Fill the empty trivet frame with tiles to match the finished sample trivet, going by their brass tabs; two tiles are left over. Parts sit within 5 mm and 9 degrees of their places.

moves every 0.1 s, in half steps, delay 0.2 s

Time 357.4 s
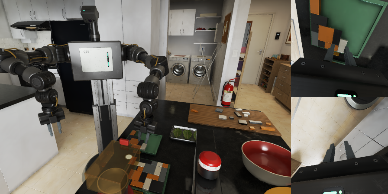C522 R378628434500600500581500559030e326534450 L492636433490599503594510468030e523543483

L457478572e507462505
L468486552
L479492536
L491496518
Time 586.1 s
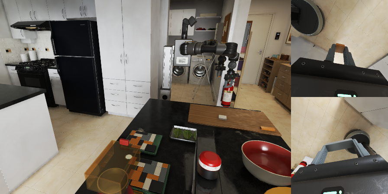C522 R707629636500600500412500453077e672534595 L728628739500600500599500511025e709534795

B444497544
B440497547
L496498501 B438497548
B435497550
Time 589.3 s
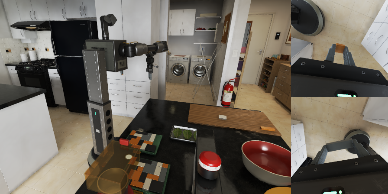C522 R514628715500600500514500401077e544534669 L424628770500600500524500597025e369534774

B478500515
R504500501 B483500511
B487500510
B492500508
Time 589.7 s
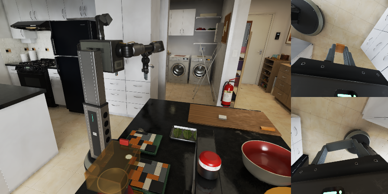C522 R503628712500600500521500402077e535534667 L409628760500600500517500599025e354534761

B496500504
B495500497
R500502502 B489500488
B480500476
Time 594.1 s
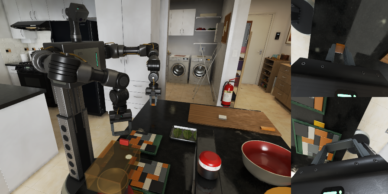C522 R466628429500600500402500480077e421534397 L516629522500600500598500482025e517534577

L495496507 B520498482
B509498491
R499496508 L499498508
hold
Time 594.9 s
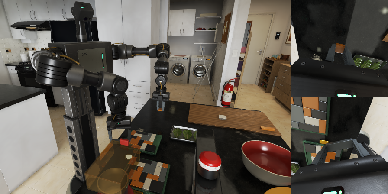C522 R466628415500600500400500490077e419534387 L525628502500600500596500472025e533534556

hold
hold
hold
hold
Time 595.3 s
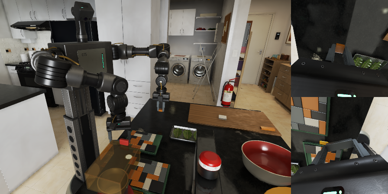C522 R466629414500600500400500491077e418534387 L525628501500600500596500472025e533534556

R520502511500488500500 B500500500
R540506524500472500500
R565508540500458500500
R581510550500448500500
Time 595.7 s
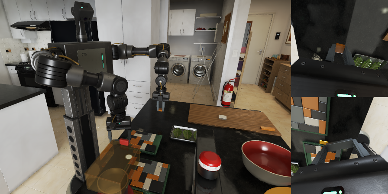C522 R467628414500600500401500488077e419534387 L525628501500600500596500471025e533534556

R590510555500442500500
R590510555500442498500
R590510555500440498500
R587510553500440498500
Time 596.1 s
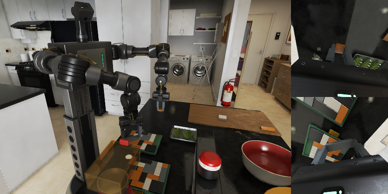C522 R484631425499600500413499451077e437535403 L525628501500600500596500472025e533534556

R589512553500440498500
R587514551500444498500
R576520547500448498500
R561524537498456498500
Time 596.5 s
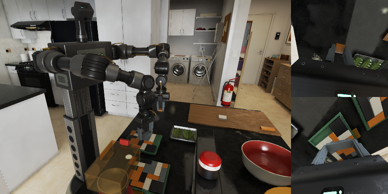C522 R502633435500600500441500420077e451538423 L525628501500600500596500471025e533534556

R540526524500466498500
R520524511500478498500
R507516503500490500500
R500506500
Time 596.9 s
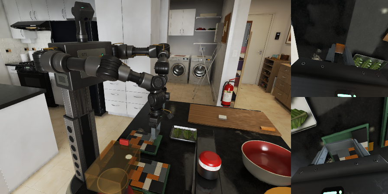C522 R513637442500600500464500407077e456542436 L525628501500600500596500472025e533534556

hold
hold
hold
R500516500
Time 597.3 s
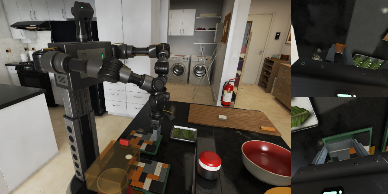C522 R514640443500600500468500405077e457544439 L525628501500600500596500471025e533534556

R500530500500498500500
R498534500
R500524500
R500516500
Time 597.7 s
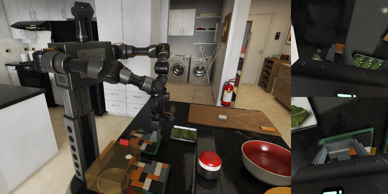C522 R514644443500600500469500405077e457548441 L525628501500600500596500472025e533534556

R498510500
R496504501
R492502503e496506490
R494500503e495508493
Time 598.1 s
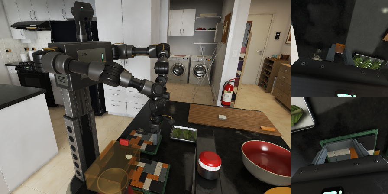C522 R514647443500600500469500405077e457550441 L525628501500600500596500472025e533534556

R496502501e495510497
R498506500
R498508500500500500500
R498506500
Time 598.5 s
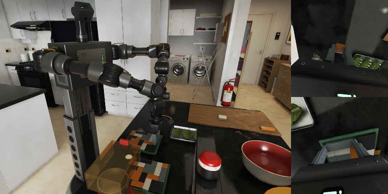C522 R513647443500600500469500405077e456551440 L525628501500600500596500472025e533534556

R500504500500500500510
R500504500500500500505
hold
R500500500
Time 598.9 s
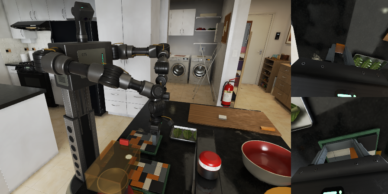C522 R513649443500600500468500405077e457552441 L525628501500600500596500472025e533534556

hold
R500494500496500501500
R500488500492500503500
R500486500490500504500
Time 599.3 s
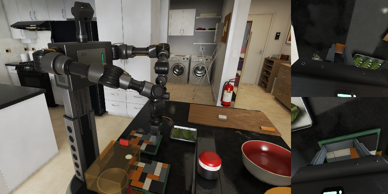C522 R513649443500600500468500405082e457553441 L525628501500600500596500472025e533534556

R500488498490500504500
R499492496
R497496492
R494500485
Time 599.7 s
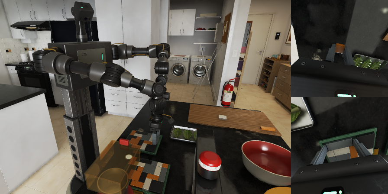C522 R513646443498600494469493405082e458551446 L525628501500600500596500472025e533534556

R493500481
R493500481
R494500489
R497500494
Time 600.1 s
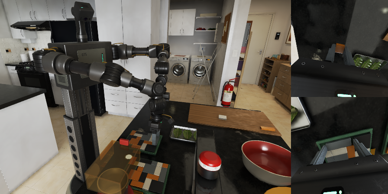C522 R512646440498600493469493405082e457551442 L525628501500600500596500471025e533534556

hold
R500498502
R501496506
R501488506
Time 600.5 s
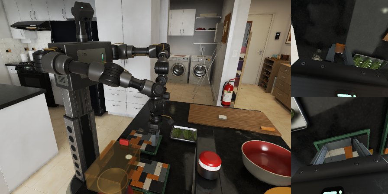C522 R512646439498600494469493405082e457551442 L525628501500600500596500472025e533534556

R498476500 L497500496
R487454480502500500500 L492502477
R473438456504500497500 L484506452
R456446428506500497500 L475510419500502500500
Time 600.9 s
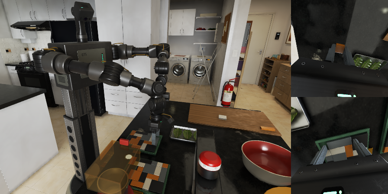C522 R512643439498600493469493405082e456546438 L525628501500600500596500472025e532534554

R446464413508500499500 L468512398
R441478406508500499500 L466512388500502498500
R443482408508500499500 L466514390500502498500
R443484410 L467516394e447514393
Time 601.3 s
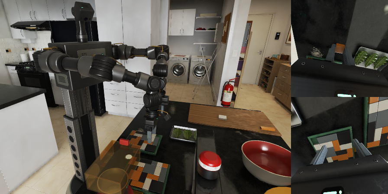C522 R503633425499600497469497405082e447537416 L520631484500600500596500471025e527538536

R446484411 L467518396500502500500e437514395
R449486421 L471522407e435516411
R455490430 L476526423498502500500
R470490448 L486528452498502498500
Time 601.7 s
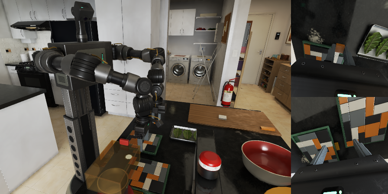C522 R493630409500600500469500405082e438534404 L514634465500600501595500470025e518540520

R481494467 L494528475
R492496487500500500500 L499518494
hold
L500500502
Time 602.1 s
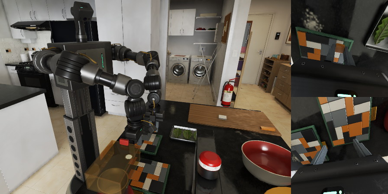C522 R486629397500600500469500405082e430532396 L510640453500600500595500468025e508545509

R498500500
hold
L500508500
L498520500500502500500
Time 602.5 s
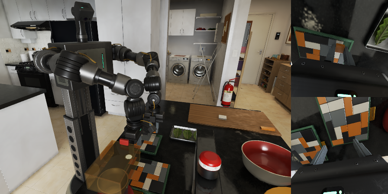C522 R486629397500600500469500405082e430532396 L510640453500600500595500469025e508545509

L498526502
L498522500
L500514500
L500508500
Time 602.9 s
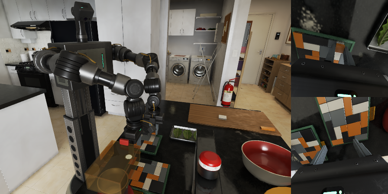C522 R486629397500600500469500405082e430532396 L510644454500600500595500468025e508548509

L500504500
L500502500
L500502500502500500510
L500500500502500500506
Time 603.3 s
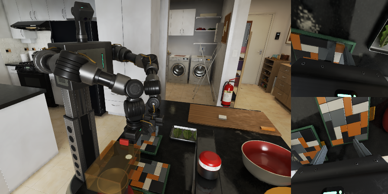C522 R486629397500600500469500405082e430532396 L510645453500600500595500468025e507549508

L498500500500500500500
hold
L500496502
L500490502
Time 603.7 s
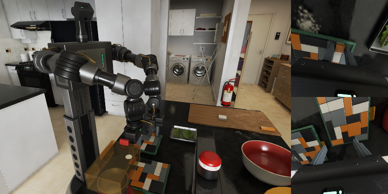C522 R486629397500600500469500405082e430532396 L510646453500600500595500468031e507549508

L500488500
hold
L500496498
L500498500
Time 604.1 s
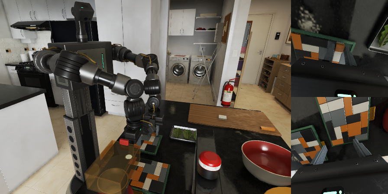C522 R486629397500600500469500405082e430532396 L510644454500600500595500468031e507548508

L500498500500500500490
hold
L500500500
hold
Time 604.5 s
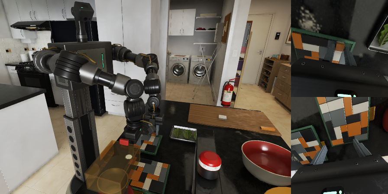C522 R486629397500600500469500405082e430532396 L510644453500600500595500468027e507548508

L506494499
L516480498
L527476494
L535482492
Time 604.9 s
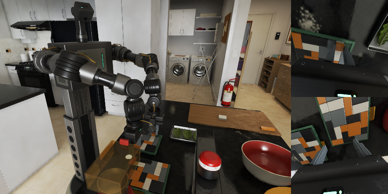C522 R486629397500600500469500405082e430532396 L511643453500600500595500468025e507548508

L529494493
hold
hold
hold
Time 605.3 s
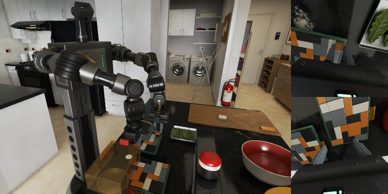C522 R486629397500600500469500405082e430532396 L517640452500600500595500468025e506546507

hold
L500508502
L500518502
L500520500
L500516500
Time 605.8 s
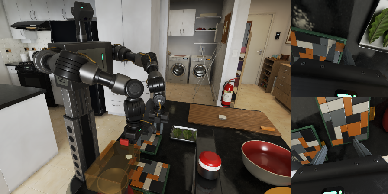C522 R486628397500600500469500405082e430532396 L517641452500600500595500468025e506546507

L500512500
L498508500
L493504497
L491502495
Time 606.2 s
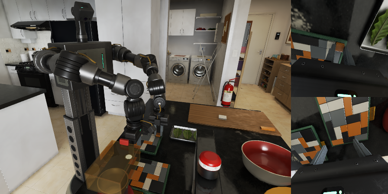C522 R486629397500600500469500405082e430532396 L517644452500600500595500468025e505549506

L493500497
L496500499
L496504501
L496506501
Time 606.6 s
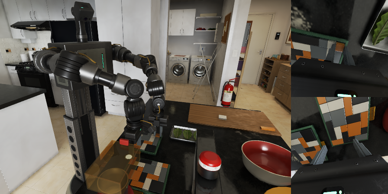C522 R486629397500600500469500405082e430532396 L516645451501600500595500468025e504550506

L498504500
L500502500500500502510
L500500502500500500506
L498500502500500500500
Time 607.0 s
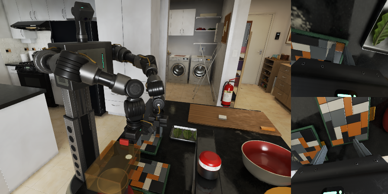C522 R486629397500600500469500405082e430532396 L516646451500600500595500468025e504550506

hold
R500498500500500500528 L500498500
L502490500
R500500500 L500476500
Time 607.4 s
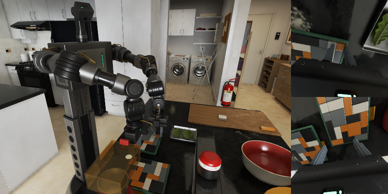C522 R486629397500600500469500405082e430532396 L516646451500600500595500468031e504550506

L495448507
L488424516500500500540
L481416533500500500540e543430542
L471422547500500500540e546426549
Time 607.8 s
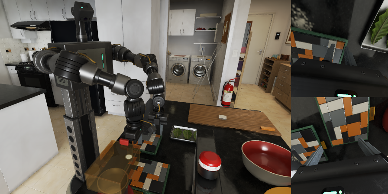C522 R486629397500600500469500405110e430532396 L516641452500600500595500468031e506547507

L463432559500500502540e543430556
L459442563500500502540e537442555
L461454561500500502540e525444545
L466462554502500502529e518448538
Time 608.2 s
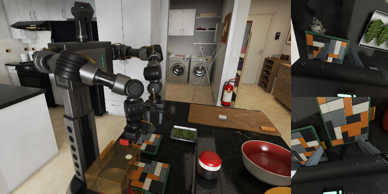C522 R486629397500600500469500405110e430532396 L511625460501600499595499468066e515533517

L474474541
L482482527
L490490514
hold
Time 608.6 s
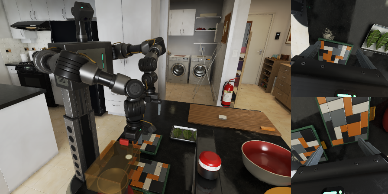C522 R486629397500600500469500405110e430532396 L504617471501600500595499468110e519523524

hold
hold
hold
hold
